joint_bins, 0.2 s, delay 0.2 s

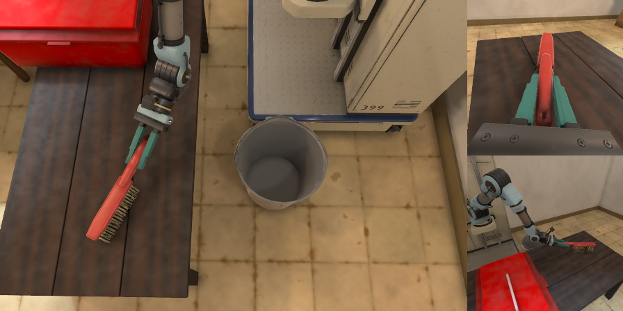R joints 66 50 18 115 151 47 -4, 655 -588 462, 84 -38 -38, -42 -91 -1, 22. Torso joints 231. Camera 948 -336 1325, -34 -1 -94, -1 100 -1

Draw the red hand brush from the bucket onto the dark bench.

128 127 128 129 127 128 129 1 128
